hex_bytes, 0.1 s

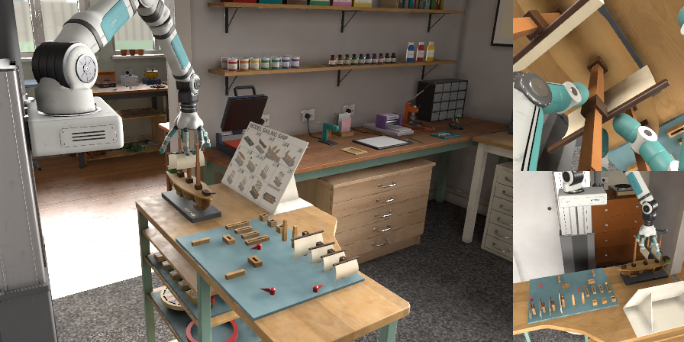R -245 474 1670, -2 100 3, 51 3 -86, 30, tips 0 -27 147, 93 -30 143, 13 16 146, -12 16 146, -94 -30 143. Base. Camera 703, 0 31 95, 100 -2 0

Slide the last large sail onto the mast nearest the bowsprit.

7FE7FC7E8800800800C2580081B8018327EB7D68008008008008008007D57F37E3800800800
